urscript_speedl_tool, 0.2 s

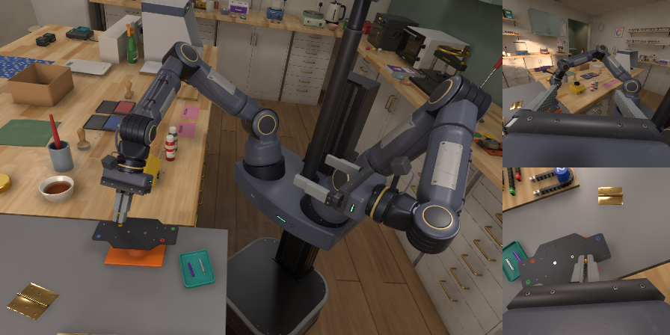R -245 611 567, -12 86 -50, -98 0 22, 5. L 185 361 513, -74 7 67, 67 3 74, 110. Camera 702, 8 59 81, 99 -14 0

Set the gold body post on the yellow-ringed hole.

speedl(in_tool([0.007, 0.001, -0.012, 0.00, 0.00, 0.00]), a=5) # right
rq_move(255) # right
speedl(in_tool([-0.001, -0.001, -0.001, 0.00, 0.00, 0.00]), a=5) # left
rq_move(0) # left
